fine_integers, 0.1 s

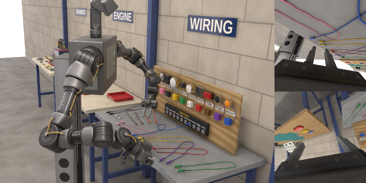R 448 -474 233, 80 22 -57, -27 96 0, 110. L 302 386 117, -17 -65 -74, 97 -26 1, 30. Base. Camera 479 -1631 865, -12 96 -27, 99 13 3
44763,-47414,23265,-2927,21561,1508,11000,30211,38644,11689,20438,15679,-7864,2967,0,0,0

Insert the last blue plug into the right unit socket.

44740,-47431,23268,-2927,21558,1511,11000,28594,36546,10836,22233,13976,-8420,2967,-21,0,-3
